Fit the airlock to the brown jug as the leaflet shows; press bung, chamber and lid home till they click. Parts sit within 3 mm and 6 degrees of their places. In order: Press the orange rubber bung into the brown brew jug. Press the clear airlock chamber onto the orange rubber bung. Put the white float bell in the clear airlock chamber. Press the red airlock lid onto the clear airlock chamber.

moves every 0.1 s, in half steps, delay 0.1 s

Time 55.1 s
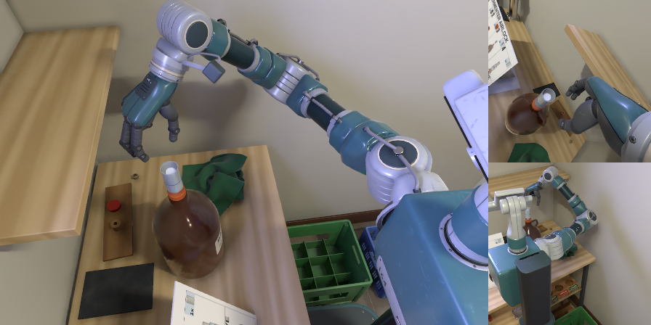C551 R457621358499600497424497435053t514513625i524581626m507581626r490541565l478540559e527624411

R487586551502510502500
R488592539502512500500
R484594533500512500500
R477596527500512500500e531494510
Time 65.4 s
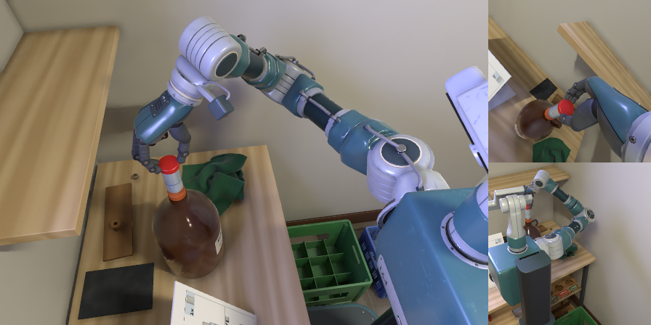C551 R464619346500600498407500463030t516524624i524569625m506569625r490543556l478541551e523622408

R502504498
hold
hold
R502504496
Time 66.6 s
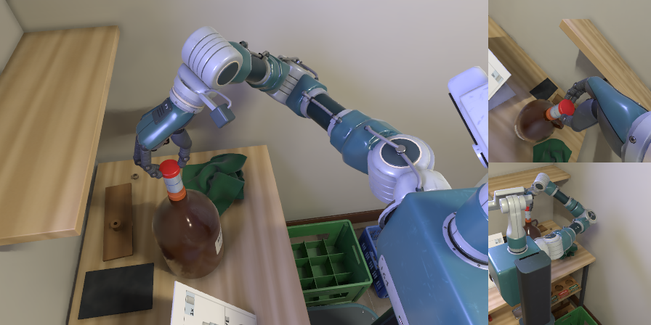C551 R464623345499600498407498464030t514524624i524569625m506569625r490543556l478541551e525623409

R502516498
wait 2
R502510498
R502504498
R500498496
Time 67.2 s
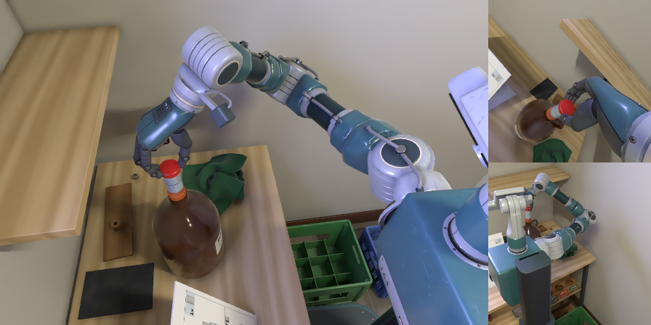C551 R464622345499600498407499464030t514524624i524569625m506570625r490543556l478541551e525623409

R502494496
R502494498
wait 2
Rt502518496i499491498m500492498
Rt500499500i500499500m500499500
Ri500501500m500501500
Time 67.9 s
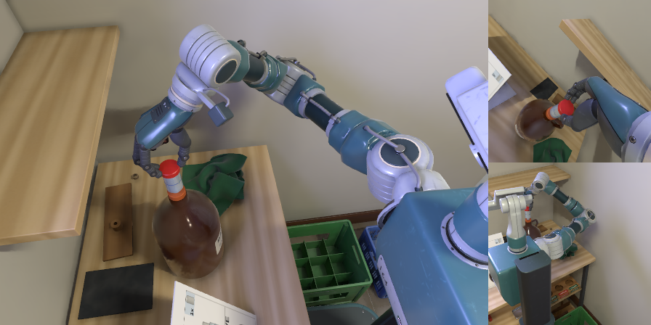C551 R464622345500600498407500463030t515524624i524569625m506570625r490543556l478541551e524623409

Rt500499500i500502500m500502500
Rt500499500i500502500
Rt500498500i500503500m500502500
Rt500491500i499508500m500508500r500499502l500500502
Rt500490500i499510500m500510500r500498506l500499503
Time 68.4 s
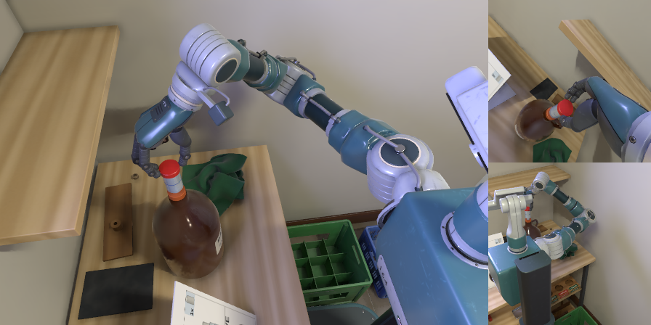C551 R464622345500600498407499463037t515521625i524572625m506572625r490543556l478541551e524623409

Rt500493500i500507500m500507500r500499505l501498506
Rr500499503
Rr500500502l500500503
Rr500500502l500500502
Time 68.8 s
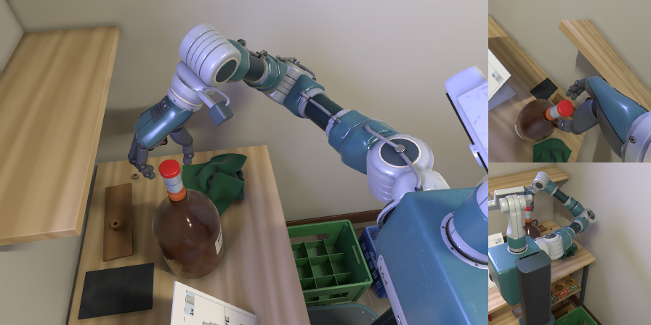C551 R464622345500600498407499463055t514512625i524581625m506581625r490541562l479539557e524623409

R504490498r500500502l500500502
R504476498r500500502
R512464499r500500502
R526458503
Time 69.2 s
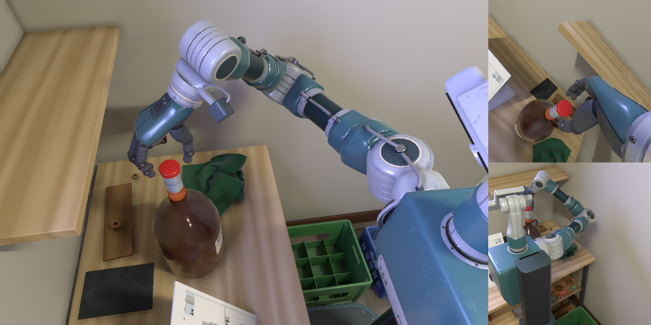C551 R464619345500600498407499463055t514511625i524581625m506581625r490541564l478539559e523622408

R551460509
R575472516502500500500r500499501
R581482518
R571486514
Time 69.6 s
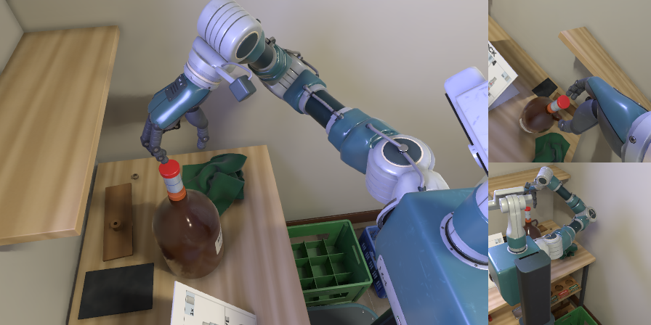C551 R474612348500600499407499463055t514511625i524581625m506581625r490541565l478539559e526619410

R555490509
R536494506
R522496503
hold
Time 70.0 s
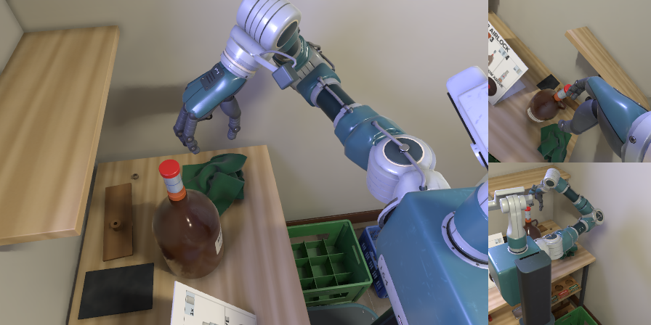C551 R486609351500600499407499463055t514511625i524581625m506581625r490540566l478539559e534617414

hold
hold
hold
hold
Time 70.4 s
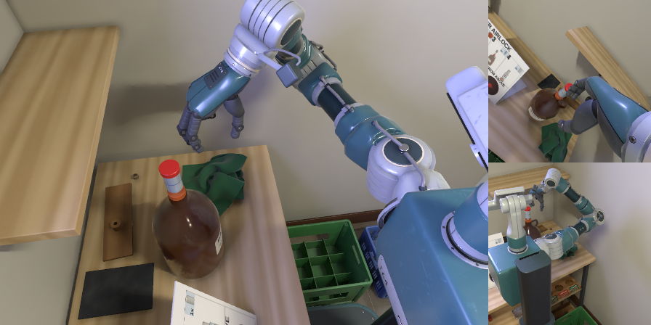C551 R487609351500600499407500463055t514511625i524581625m506581625r490540566l478539559e535617415

hold
hold
hold
hold
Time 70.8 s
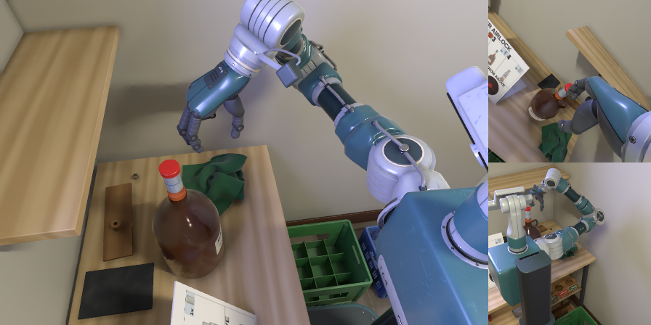C551 R487609351500600499407500463055t514511625i524581625m506581625r490540566l478539559e535617415

hold
hold
hold
hold
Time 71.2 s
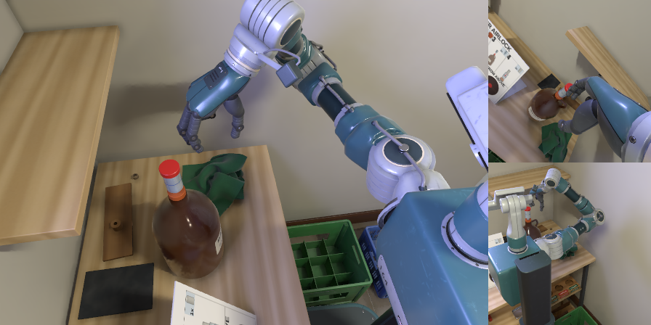C551 R487609351500600499407500463055t514511625i524581625m506581625r490540566l478539559e535617415

done
